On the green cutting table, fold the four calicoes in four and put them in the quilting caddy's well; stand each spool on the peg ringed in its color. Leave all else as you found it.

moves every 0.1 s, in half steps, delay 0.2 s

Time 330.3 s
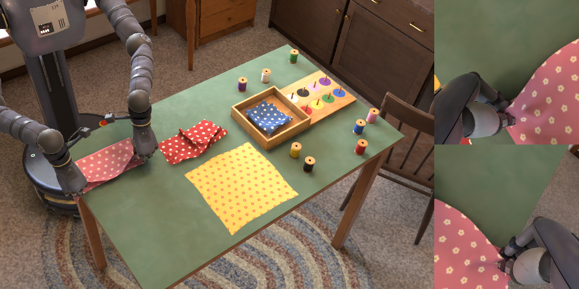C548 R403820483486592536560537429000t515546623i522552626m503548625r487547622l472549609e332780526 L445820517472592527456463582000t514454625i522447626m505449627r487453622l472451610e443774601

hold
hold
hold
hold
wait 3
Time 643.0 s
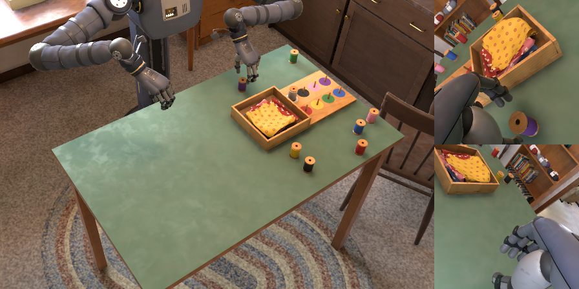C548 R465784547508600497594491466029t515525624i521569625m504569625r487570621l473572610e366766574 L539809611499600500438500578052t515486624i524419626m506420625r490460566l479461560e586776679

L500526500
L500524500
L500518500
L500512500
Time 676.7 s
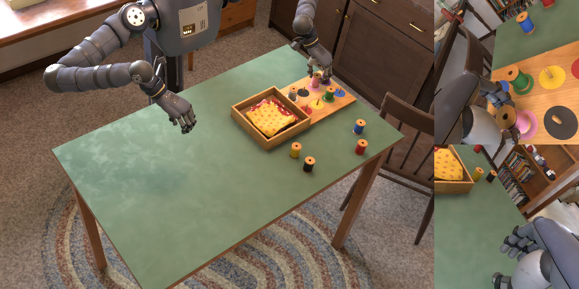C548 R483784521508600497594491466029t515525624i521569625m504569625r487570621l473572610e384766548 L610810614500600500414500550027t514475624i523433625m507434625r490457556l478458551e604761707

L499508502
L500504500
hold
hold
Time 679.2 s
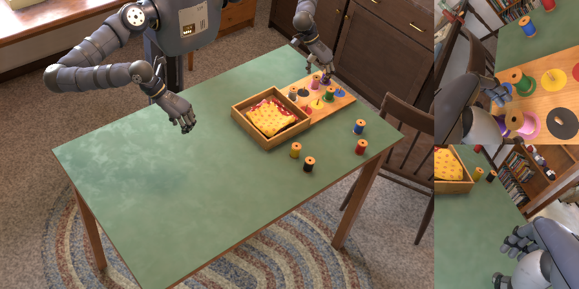C548 R483784521508600497594491466029t515525624i521569625m504569625r487570621l473572610e384766548 L610806614500600500414500551052t515487624i524420626m507419626r490460566l479461559e604760707

L502490494e504490495
L506478489e505492485
L515468474500498500500
L524468460
L533470448500498500500
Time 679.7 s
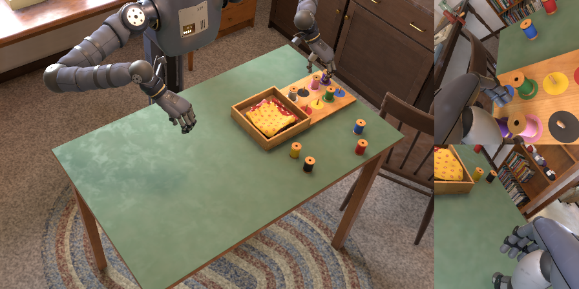C548 R483784521508600497594491466029t515525624i521569625m504569625r487570621l473572610e384766548 L611803613500600500414500550052t515487624i524420626m507419626r490460566l479461559e604759706

L534478444
L535484442500498500500
L535488442
L535492442
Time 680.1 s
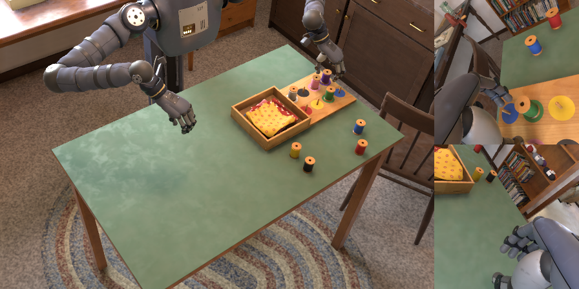C548 R483784521508600497594491466029t515525624i521569625m504569625r487570621l473572610e384766548 L617797603500600500413500549052t515487624i524420626m507419626r490460566l479461559e608762695

L537496441501498498500
L537498441
L535502440
L535504442498498499500e500496445
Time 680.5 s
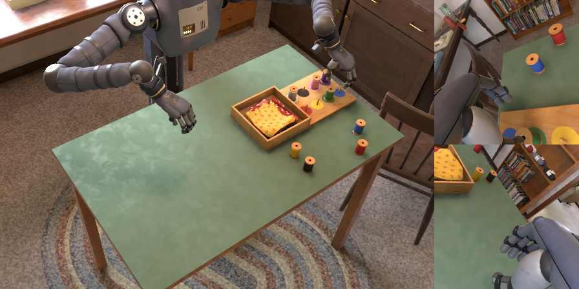C548 R483784521508600497594491466029t515525624i521569625m504569625r487570621l473572610e384766548 L624795592500600500413499549052t515487624i524420626m507419626r490460566l479461559e609765681

L535506442
L537506443
L537512441499498497500
L537516441
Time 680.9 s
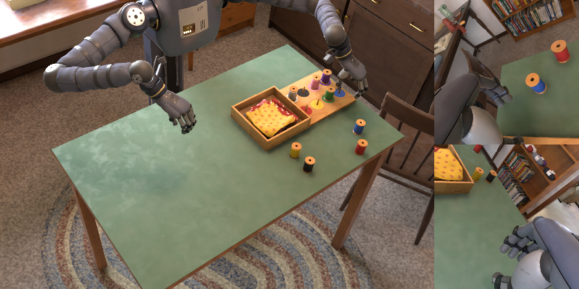C548 R483784521508600497594491466029t515525624i521569625m504569625r487570621l473572610e384765548 L633795578499600501412499547052t515487624i524420626m507419626r490460566l479461559e609765669

L535522442
L531530447500498500500
L528536455
L519536469
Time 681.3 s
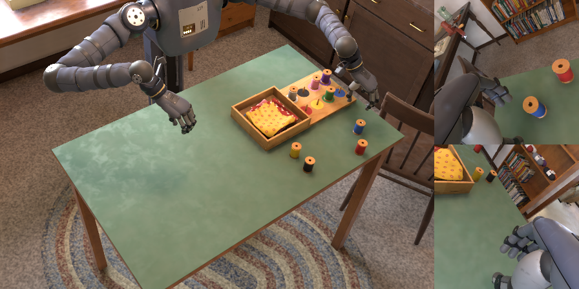C548 R483784521508600497594491466029t515525624i521569625m504569625r487570621l473572610e384765548 L641798565500600501412500547052t515487624i524420626m507419626r490460566l479461559e607766656

L510532484
L504520495
hold
hold
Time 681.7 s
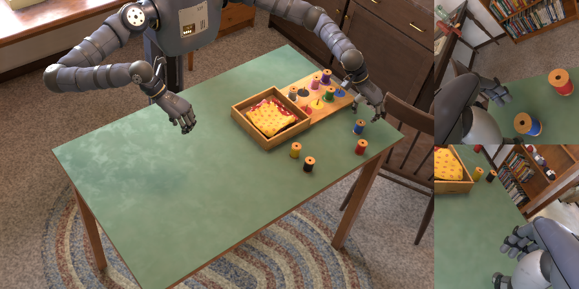C548 R483784521508600497594491466029t515525624i521569625m504569625r487570621l473572610e384765548 L645804558500600501411499546052t515487624i524420626m507419626r490460566l479461559e604768648

hold
L499510502498500499500
L501520503
L501526503
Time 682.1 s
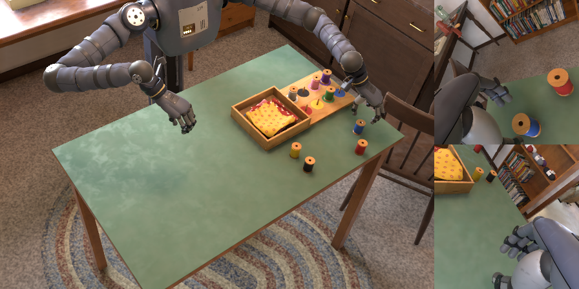C548 R483784521508600497594491466029t515525624i521569625m504569625r487570621l473572610e384765548 L645805558500600500411500546052t515487624i524420626m507419626r490460566l479461559e604768648

L500526500
L498528499
L500528500
L500526500
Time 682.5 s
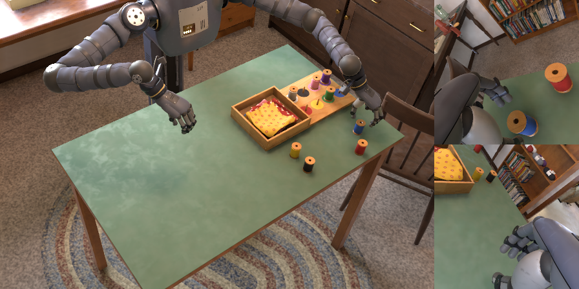C548 R483784521508600497594491466029t515525624i521569625m504569625r487570621l473572610e384765548 L645810558500600500411500546052t515487624i524420626m507419626r490460566l479461559e604770648

L500524500
L500518500e501498503
L500512500
hold
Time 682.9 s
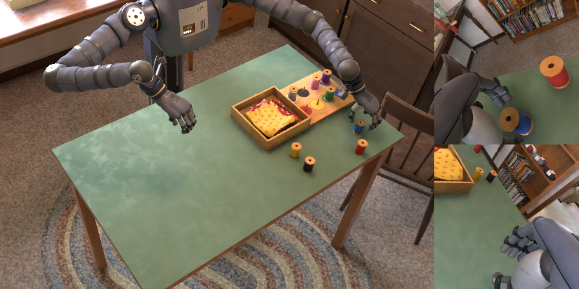C548 R483784521508600497594491466029t515525624i521569625m504569625r487570621l473572610e384765548 L645815558500600500411500546052t515487624i524420626m507419626r490460566l479461559e604772648

hold
Lt500496500i500504500m500505500
Lt500488500i500512500m500512500
Lt500488500i500512500m500512500
Lt500489500i500511500m500511500
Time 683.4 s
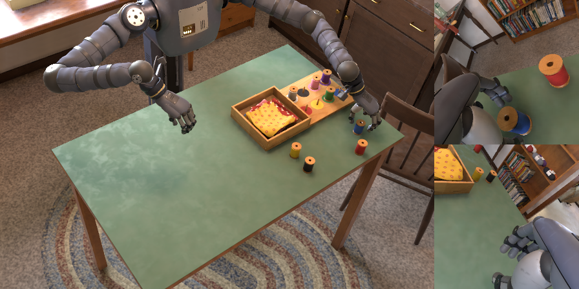C548 R483784521508600497594491466029t515525624i521569625m504569625r487570621l473572610e384766548 L645816558500600500411500546051t515486624i524420626m507420626r490460566l479461559e604772649

Lt500497500
Li499502499m500501499
Lt501493498i499503499m499502498r500500498l500500499
Lt501487497i499504499m499504498r500500497l501500497
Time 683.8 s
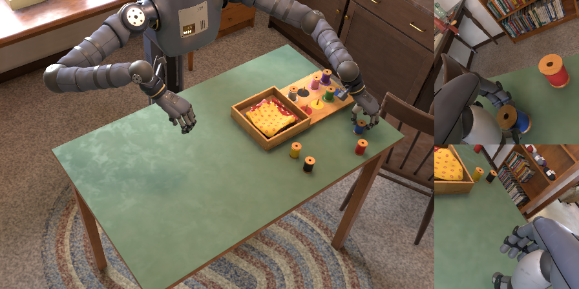C548 R483784521508600497594491466029t515525624i521569625m504569625r487570621l473572610e384766548 L645816558500600500411500546029t515476625i524433626m507433626r490460566l479461559e604772649

Li499505498
Lt501487497i499508498m500507498r500500497l501499497
Lr500500497
Ll500500498
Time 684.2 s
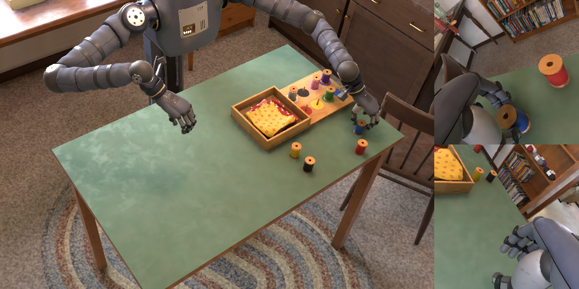C548 R483784521508600497594491466029t515525624i521569625m504569625r487570621l473572610e384766548 L645816558500600500411500546027t515475624i524432626m506432625r490460563l479461557e604772649

Lr500500497l500500498
hold
Lr500499497l500499498
hold
hold
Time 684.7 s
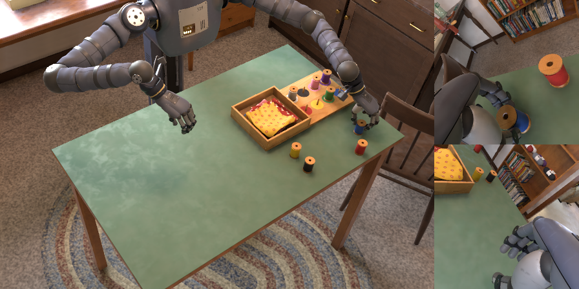C548 R483784521508600497594491466029t515525624i521569625m504569625r487570621l473572610e384766548 L645816558500600500411500546027t515475624i524433625m506433625r490460559l479460553e604772649

Lr500499499l500499499
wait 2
L500492500t500487497r500499499l500499499
L499482502
L498468506
L499458510
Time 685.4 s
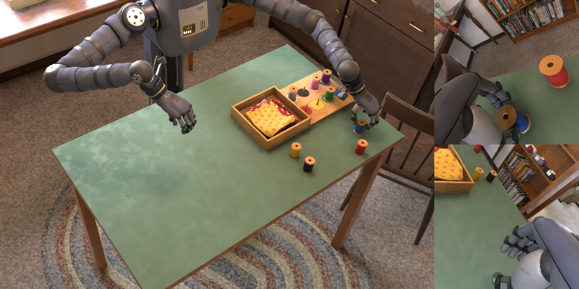C548 R483784521508600497594491466029t515525624i521569625m504569625r487570621l473572610e384766548 L645815558500600500411500546027t515475624i524433625m506433625r490458556l478458551e604772649

L497448520
L494444530
L492448542
L489452549
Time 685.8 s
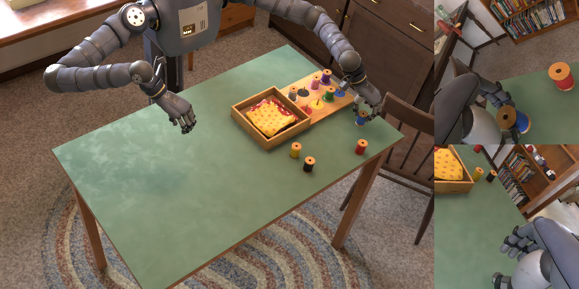C548 R483784521508600497594491466029t515525624i521569625m504569625r487570621l473572610e384766548 L645807560500600500411500546027t514475624i524433625m506433625r490458556l478458551e605769651

L489462556
L488470559e513482555
L487478563e511484561
L486484565e508486562
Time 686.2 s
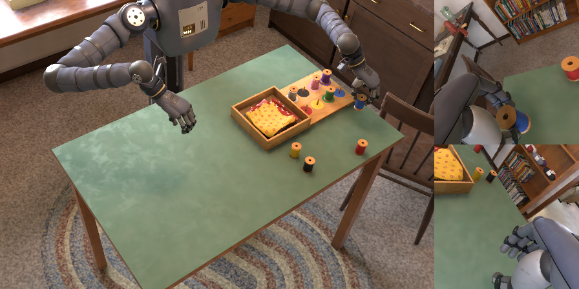C548 R483784521508600497594491466029t515525624i521569625m504569625r487570621l473572610e384766548 L642795572501600499411501546027t514475624i524433625m506433625r490458556l478458551e608766661

L486492567
L486496567
L486504567
L487510568
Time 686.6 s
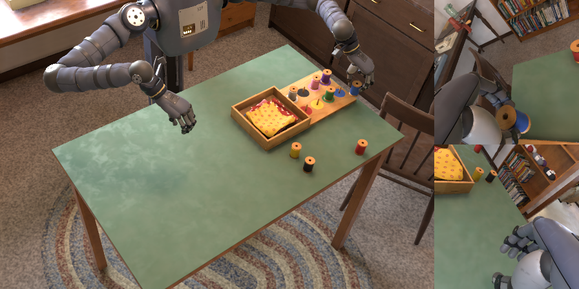C548 R483784521508600497594491466029t515525624i521569625m504569625r487570621l473572610e384766548 L639792584501600499411501546027t514475624i524433625m506433625r490458556l478458551e610764675

L486518565
L487526561
L489534549
L492536535
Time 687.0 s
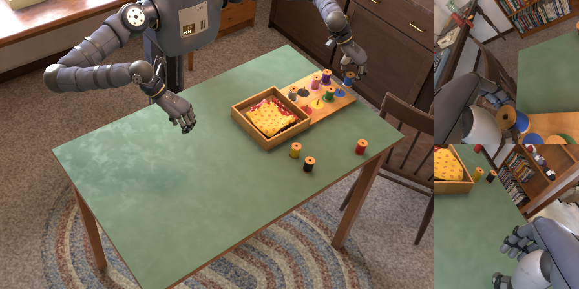C548 R483784521508600497594491466029t515525624i521569625m504569625r487570621l473572610e384766548 L636795600500600500411501546027t514475624i524433625m506433625r490458556l478458551e609762690

L495534520t502487497r499499500
L499526510
L499516502
L500506500
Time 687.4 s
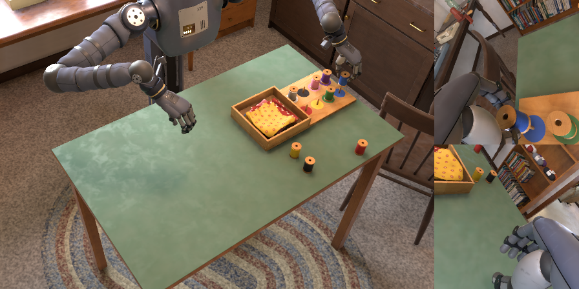C548 R483784521508600497594491466029t515525624i521569625m504569625r487570621l473572610e384766548 L634801606500600500411500546027t514475624i524433625m506433625r490457556l478458551e607762699

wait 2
L500502500
L498504499502500501500
L498508499
L498512499
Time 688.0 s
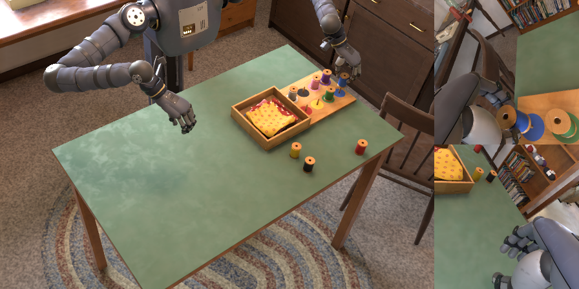C548 R483784521508600497594491466029t515525624i521569625m504569625r487570621l473572610e384766548 L634802607500600500411500546027t515475624i524433625m506433625r490457556l478458551e606762699

L500514500
L500514500
L499514502
L499514502
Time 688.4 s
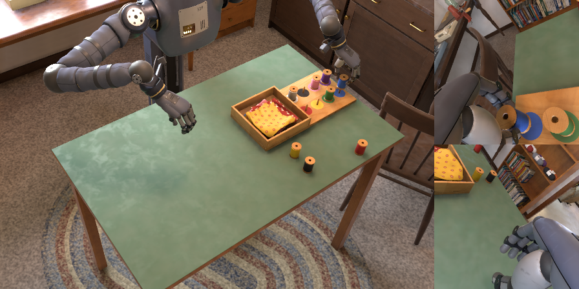C548 R483784521508600497594491466029t515525624i521569625m504569625r487570621l473572610e384766548 L634804607500600501411499546027t515475624i524433625m506433625r490457556l478458551e606762699

L500512500
L500512500
L500514500
L500514500
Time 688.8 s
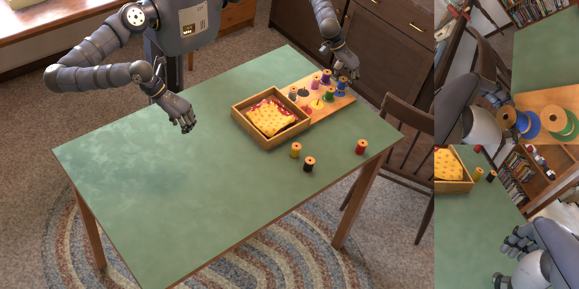C548 R483784521508600497594491466029t515525624i521569625m504569625r487570621l473572610e384766548 L634807607500600501411499546027t515475624i524433625m506433625r490457556l478458551e606763699

L500514500
L500514500
L500514500
L500514500
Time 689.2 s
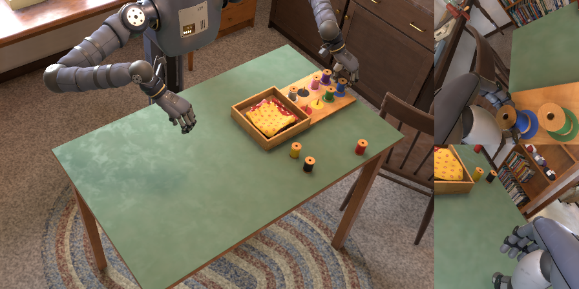C548 R483784521508600497594491466029t515525624i521569625m504569625r487570621l473572610e384766548 L634809607500600501411499546027t515475624i524433625m506433625r490457556l478458551e606763699

L500514500
L499510502
hold
hold
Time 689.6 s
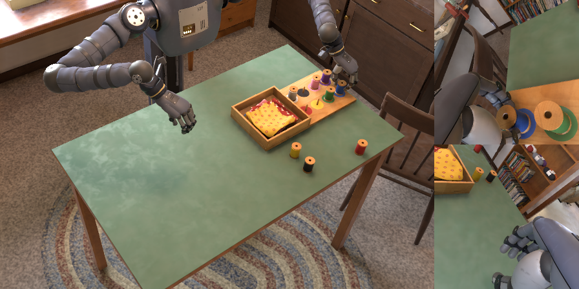C548 R483784521508600497594491466029t515525624i521569625m504569625r487570621l473572610e384766548 L634812607500600501411499546027t515475624i524433625m506433625r490457556l478458551e606764699

hold
Lt501492498i500504499m500504499
Lt500499500i500501500m500501500
Lt500501500i500499500m500499500
Lt500502500i500497500m500497500
Lt500503500i500496500m500496500
Lt500506500i500493500m500494500r500501501l500501501
Lt500506500i500493500m500493500r500500503l500500503
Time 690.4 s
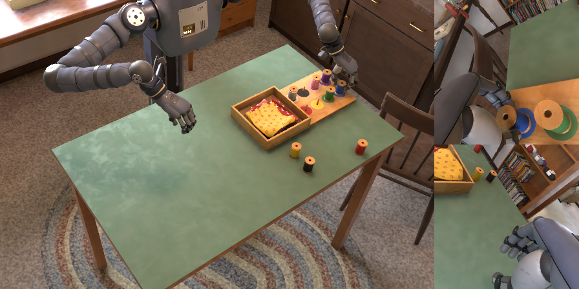C548 R483784521508600497594491466029t515525624i521569625m504569625r487570621l473572610e384766548 L634812607500600501411499546031t515477624i524432625m506431625r490457556l478458551e606764699

Lr500502506l500501504
Li500497500r500501503l501502506
Lr501503504
L500500500r500501505l501500502
